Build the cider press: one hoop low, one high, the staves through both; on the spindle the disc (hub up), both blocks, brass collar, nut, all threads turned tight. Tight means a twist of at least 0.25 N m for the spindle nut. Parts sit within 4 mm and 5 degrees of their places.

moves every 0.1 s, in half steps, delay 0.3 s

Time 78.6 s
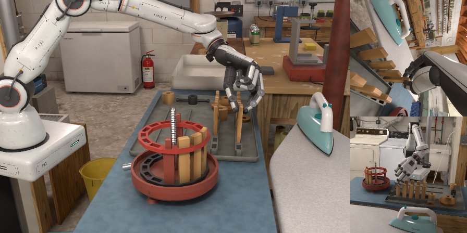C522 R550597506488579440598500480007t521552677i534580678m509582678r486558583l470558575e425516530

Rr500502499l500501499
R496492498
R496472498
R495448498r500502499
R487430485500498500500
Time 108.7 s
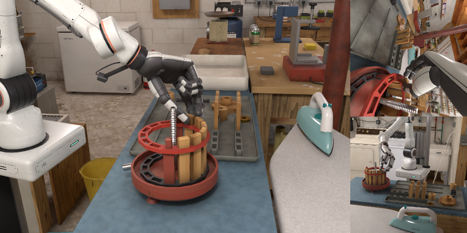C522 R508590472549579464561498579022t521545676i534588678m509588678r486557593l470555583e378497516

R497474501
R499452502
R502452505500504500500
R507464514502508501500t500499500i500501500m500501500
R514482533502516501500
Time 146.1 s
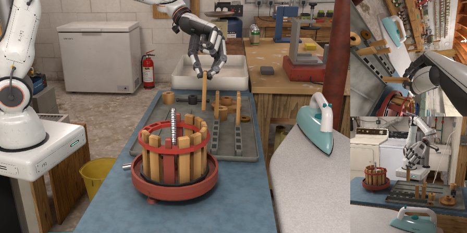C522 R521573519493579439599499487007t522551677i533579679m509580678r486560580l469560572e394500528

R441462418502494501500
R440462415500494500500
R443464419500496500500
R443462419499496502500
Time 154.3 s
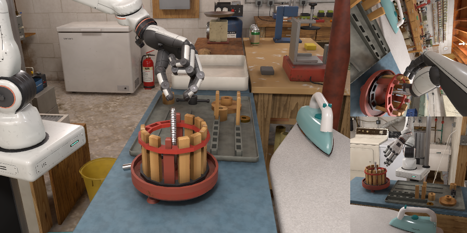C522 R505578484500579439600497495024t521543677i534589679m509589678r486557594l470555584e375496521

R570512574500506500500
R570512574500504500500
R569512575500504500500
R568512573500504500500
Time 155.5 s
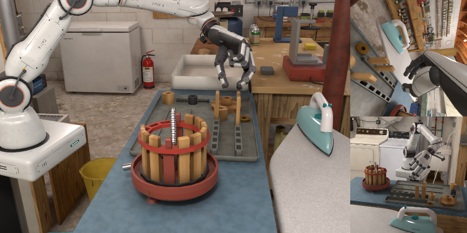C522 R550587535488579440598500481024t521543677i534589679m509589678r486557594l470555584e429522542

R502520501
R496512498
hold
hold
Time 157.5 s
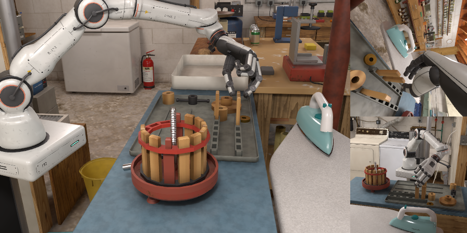C522 R555600540488579440598500480024t521543677i534589679m509589678r486557594l470555584e434528545

hold
Rt500504500i500495500m500497500
Rt500506500i500493500m500494500
Rt500506500i500493500
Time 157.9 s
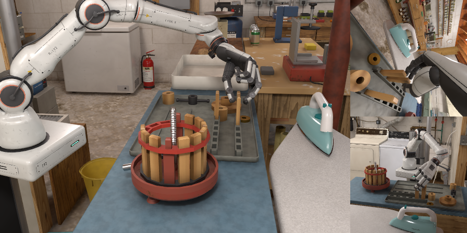C522 R555603540488579440598500480024t521543677i534589679m509589678r486557594l470555584e434528545

Rt500505500i500493500m500494500
Rt500505500i500493500m500494500
Rt500500499i500492499m500494499
Rt501504499i499497499m500499499
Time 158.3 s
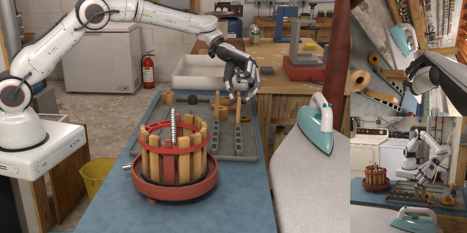C522 R555603540488579440598500480012t521549677i534582679m509583678r486557594l470555584e434528545

Rt501510497i499497498m500498498r500501498l500501498
Rt501516496i498496498m500497498r500500496l501500496
Rr500500496l501501496
R498494499i498493497m500494497r500500496l501501496
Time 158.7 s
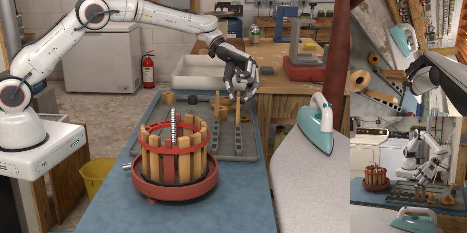C522 R555603540488579440598500480009t521548677i534578679m509580678r486557593l470555584e434528545

R498484499r500501496l501501496
R496474498r500501496
R496472498r500501496l500501497
R496474498
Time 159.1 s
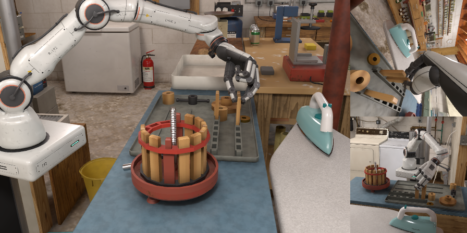C522 R555602540488579440598500480007t521551677i534579678m509581678r486557587l470557578e434528545

R496482498r500501496l500501497
hold
Rr500501497l500501498
hold
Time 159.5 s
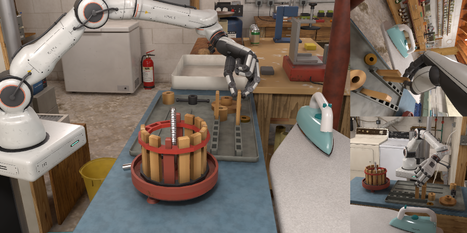C522 R555597540488579440598500480007t521551677i534579678m510581678r486558583l470558575e433527545

R497494501t502512496r499502498l500501499
R497474501
R495456498
R483452484
R468460468500502500500
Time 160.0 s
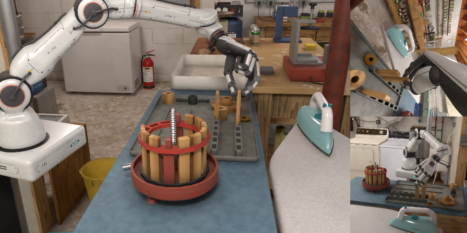C522 R555596540488579440598500480007t521551677i534579678m510580678r486560580l469559572e433527545

R448462450500506500500
R434460437500506500500
R430458431500506500500
R429456430499508502500
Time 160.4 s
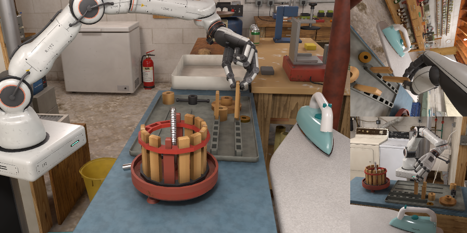C522 R550587536487579440598499479007t521551676i534579678m510580678r486560579l469560572e426519541

R427456429499508502500
R427456429499508502500
R428456427499508502500
R429456430501508503500
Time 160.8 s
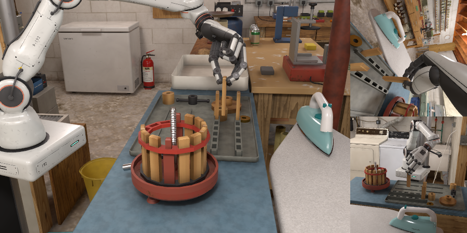C522 R538579522486579440597499475007t521551676i534579678m510580678r486560579l469560572e416510535

R429456430501508503500
R430458428499506502500
R429458430499506502500
R429456430499508502500
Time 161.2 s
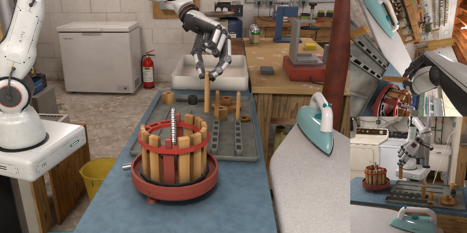C522 R521569505482579442595499470007t521551676i534579678m510580678r486560579l469560572e397500526

R428456427499508502500
R428456427499508502500
R428456427499508502500
R430458431500508500500
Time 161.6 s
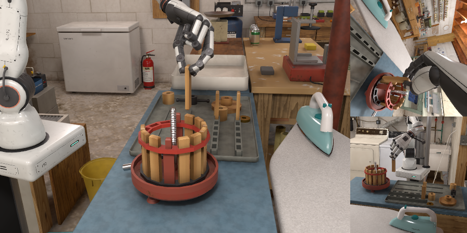C522 R506560489479579443594499465007t521551676i534579678m510580678r486560579l469560572e382497522

R432468432498506499500
R436482438497506501500
R450508451
R467532465499504502500
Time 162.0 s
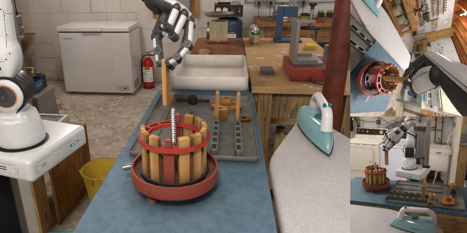C522 R491552474477580444592499461007t521551676i534579678m510580678r486560579l469560572e368496521

R481546480
R491546491
R495536496
R498526499
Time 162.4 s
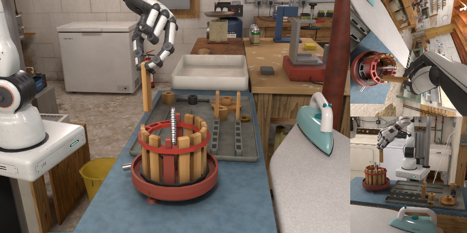C522 R481555464475579445591499458007t521551676i534579678m510580678r486560579l469560572e362496522

R500512500
hold
R498498499
hold
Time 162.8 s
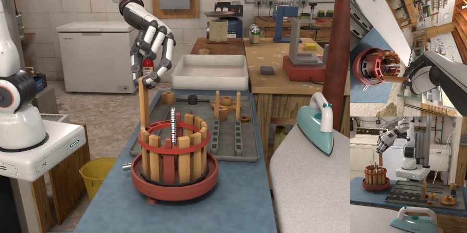C522 R480563463475579444591499458007t521551676i534579678m510580678r486560579l469560572e363496522

hold
Ri499494498m499495498r500501500
hold
R500500500
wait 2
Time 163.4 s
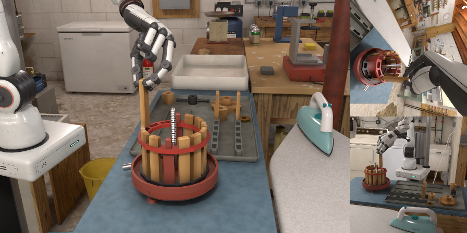C522 R481563463475579444591499458007t521551676i534579678m509580678r486560580l469560572e363496522

hold
R497506497499498497500
R497512497499496497500
R497516497
R498516499
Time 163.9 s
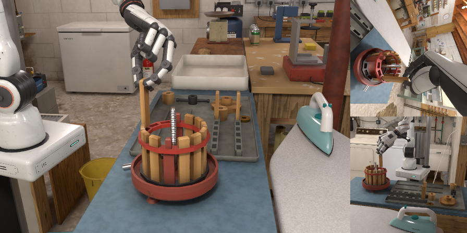C522 R481563463475579444591499458007t521551676i534579678m509581678r486561580l469560572e363496522

hold
hold
R498500499
hold
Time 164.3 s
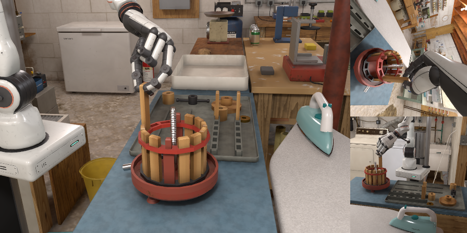C522 R481567463477579443591498459007t521551676i534579678m509581678r486561580l469560572e362496522

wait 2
R498524499
R498552499
R498572499
R498576499
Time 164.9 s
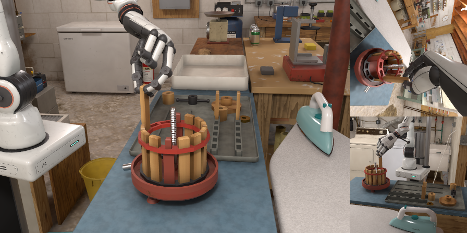C522 R481567463477579443591498460007t521551676i534579678m509581678r486561580l469560572e362496522

R498570499
R500550500
R500532500
R498518499t501509498i499495499m500496499
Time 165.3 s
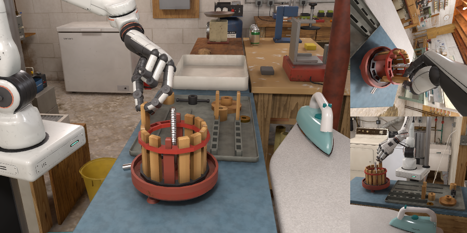C522 R480583463476579444591499459007t521551676i534579678m509581678r486561580l469560572e367496521

R498508499t500503499i500498499m500499499
Rt500499500i500501500m500501500
Rt500499500i500502500m500501500
Rt500499500i500502500m500502500
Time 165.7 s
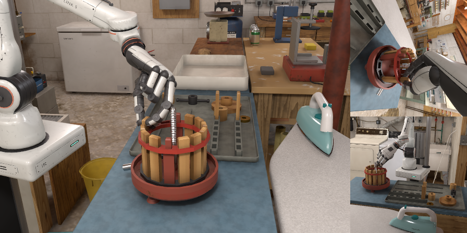C522 R481590463476579444591498459008t521551677i534579679m509581678r486561580l469560572e369496521

Rt500498500i500503500m500503500
Rt500495500i500507500m500506500r500499502l500499502
Rt500495500i499507500r500498506l500500504
Rt500498500r500498505l500498505
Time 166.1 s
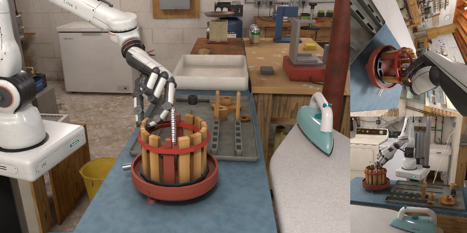C522 R481590463477579444591498460012t521549677i534581678m509583678r486561580l469560572e369496521

Rr500498509l501497508
hold
Rr500499506l501499505
Rr500500503
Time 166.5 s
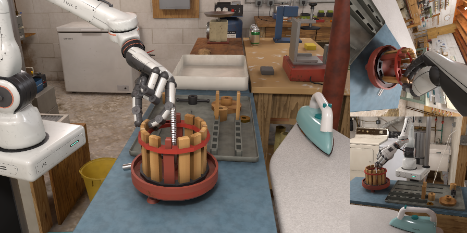C522 R481590463477579444591498460022t521544677i533588678m509588678r486558587l469557579e369496521

Rr500500502l501500502
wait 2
R498472499
R499450502
R503448508
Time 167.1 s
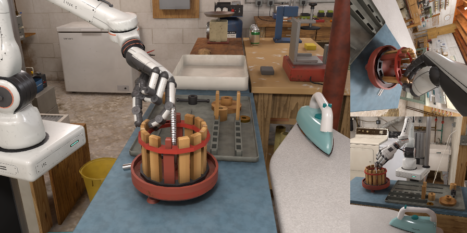C522 R481590463477579444591498460022t521545677i533589678m509588678r486557593l470556584e369496521

R509464519t500499500m500501500
R527484543502496501500
R543500566
R553508581499494502500
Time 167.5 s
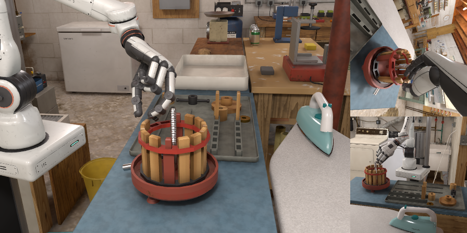C522 R481581464477579443592498460022t521545677i533589678m509588678r486557594l470556584e366496521

R557508588499494502500
R556508585500494500500
R559508588502494501500
R557506588502494501500
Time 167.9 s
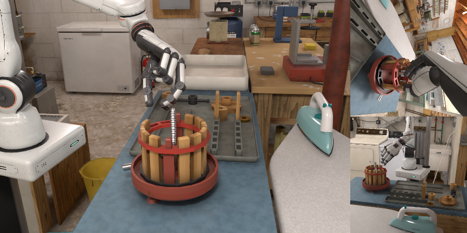C522 R491581479479579442593498463024t521544677i533589678m509589678r486557594l470556584e375496521

R555508587502492501500
R555508587503492499500
R557506588501494498500
R555506587500494500500
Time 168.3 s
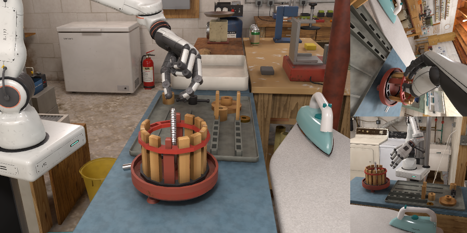C522 R502582497480579441594499467024t521544677i533589678m509589678r486557594l470556584e385497524

R555508587502494501500
R555506587503492499500
R556506585501492498500
R555506587501492498500
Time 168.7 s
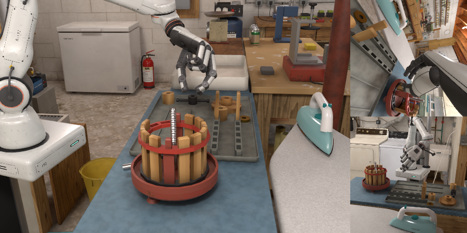C522 R516584519483578440596500472024t521544677i533589678m509589678r486557594l470556584e401503532

R553508586503494499500
R552506583503494499500
R549506575501494498500
R536516556501494498500
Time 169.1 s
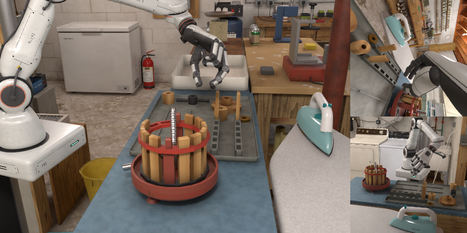C522 R528586539486579440597500477024t521544677i533589678m509589678r486557594l470556584e414510541

R519526531
R507526510501498498500
R500522500
R497512497
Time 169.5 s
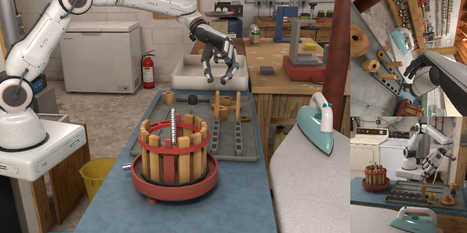C522 R538590554487579439598500480024t521544677i533589678m509589678r486557594l470556584e422518548

hold
hold
R498498499
hold
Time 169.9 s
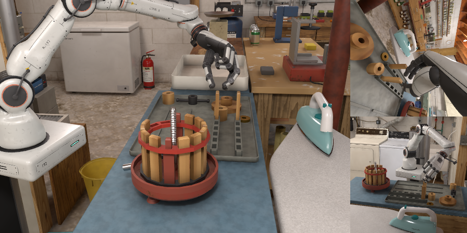C522 R539594555488579439598500480024t521544677i533589678m509589678r486557594l470556584e423519548

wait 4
R496496498
hold
hold
R496498498
hold
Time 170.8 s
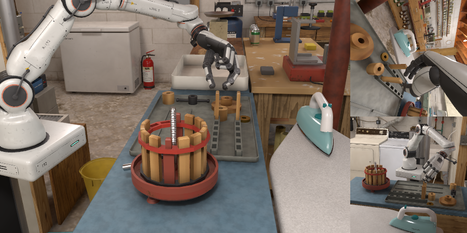C522 R539594554488579440598500481024t521544677i533589678m509589678r486557594l470556584e422519548

R496500498
R496518498
R496538498500502500500
R496540498
R496532498
R496514498
hold
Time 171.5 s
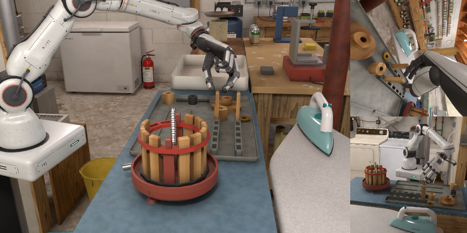C522 R538599554488579440598500480024t521544677i533589678m509589678r486557594l470556584e424520549

hold
Rt500504500i500496500m500496500
Rt500506500i500494500m500494500
Ri500493500m500494500
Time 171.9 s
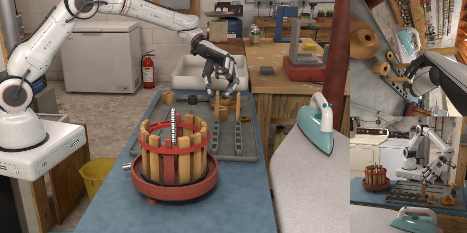C522 R538603554488579440598500480024t521544677i533589678m509589678r486557594l470556584e424521549

Rt500505500i500493500m500494500
Rt500505500i500493500m500494500
Rt500500499i500495499m500494499
Rt501505498i500497498m500498498
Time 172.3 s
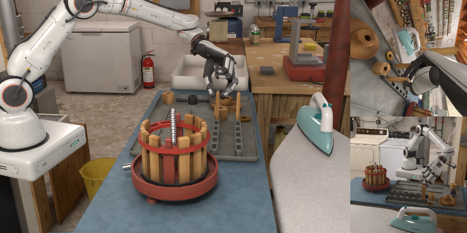C522 R538603554488579440598500480012t521549677i533582679m509583678r486557594l470556584e424521549

Rt501511497i499497498m499498498r500500497l500500497
Rt502515496i499496498m499497498r500500496l501500496
R496486498r500500496
R496474498t501511497i499494498m500494498r500500496l501501496
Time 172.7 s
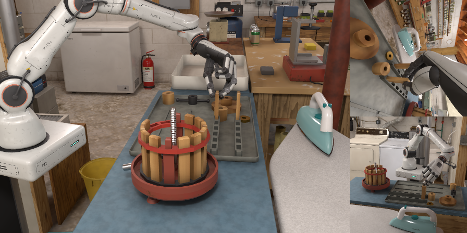C522 R538603554488579440598500480009t521548677i534578678m509579678r486557594l470556584e424521549

R497470501r500500496
R497474501i498493498m500494497r500501496l500501497
Rr500501496l500501497
R496492498
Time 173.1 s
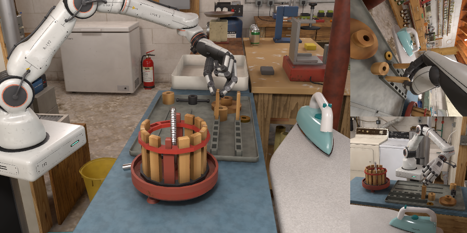C522 R538599554488579440598500480007t521551677i534579678m509580678r486557588l470557579e423520549

Ri499494498m499495498r499501496l500501497
hold
R496494498r499501497l500501497
R496474498
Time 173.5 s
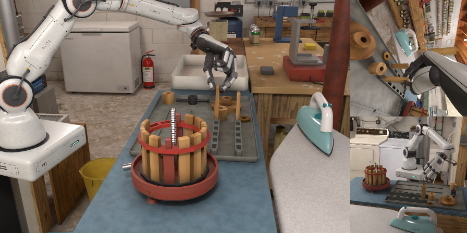C522 R538597554488579440598500480007t521551677i533579678m509580678r486558583l470558575e423519549

R495454496r500502499
R487454481502504501500
R474464460502508501500
R459468435500514500500
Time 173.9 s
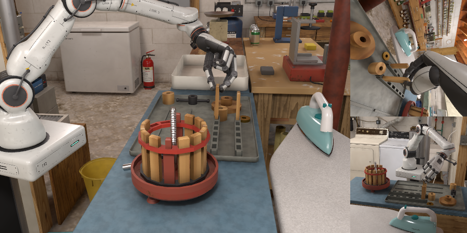C522 R538594554488579440598500480007t521551677i534579678m509580678r486559580l469559572e422518548

R448464421498518499500
R443464412500520500500
R442462410500520500500
R442462410499520502500
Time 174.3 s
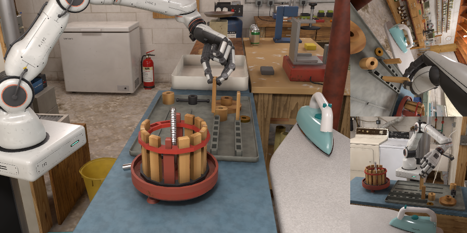C522 R532586544484579441596500473007t521551677i534579678m509580678r486560580l469559572e416512542

R444464411499520502500
R442464410497520501500
R440462409497522501500
R443464412499520502500
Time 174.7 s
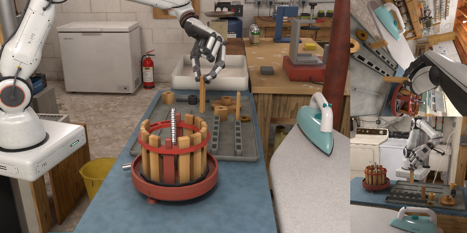C522 R520578525476580445591499459007t521551677i534579678m509580678r486560580l469559572e406505534

R443464408499520502500
R442464410497520501500
R442462410497522501500
R444462411497520501500
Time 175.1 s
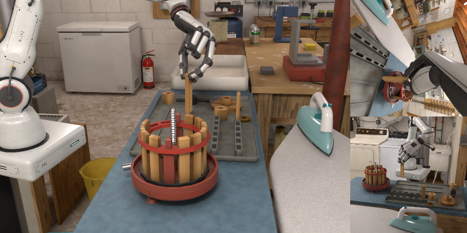C522 R508571505468580449584499446007t521551677i534579678m509580678r486560580l469559572e397501527

R443464408499520502500
R444464411499520502500
R449470419498518499500
R464490444497512501500
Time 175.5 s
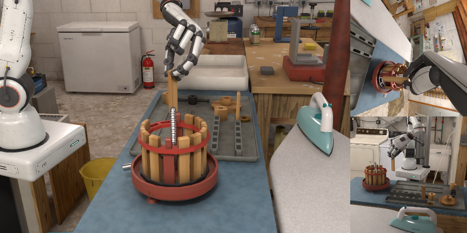C522 R496563486461580454575499434007t521551677i534579678m509580678r486560580l469559572e390498523

R476508465497508501500
R490522484
R496522494
R498514499
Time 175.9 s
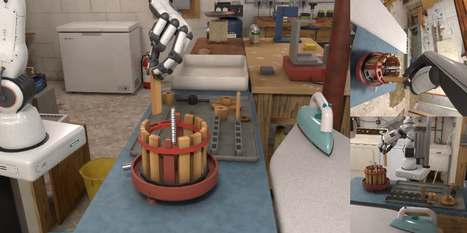C522 R487559471456580459567499426007t521551677i534579678m509580678r486560580l469559572e386498520

hold
hold
hold
R498500499
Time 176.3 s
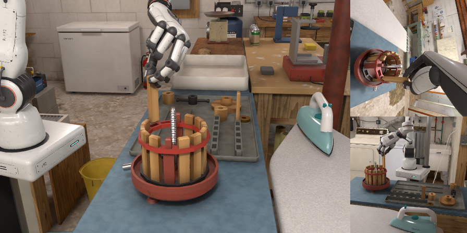C522 R486563470455579459566499425007t521551677i534579678m509580678r486560580l469559572e386498520

hold
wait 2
R496504498
R497512497497502501500
R499516497
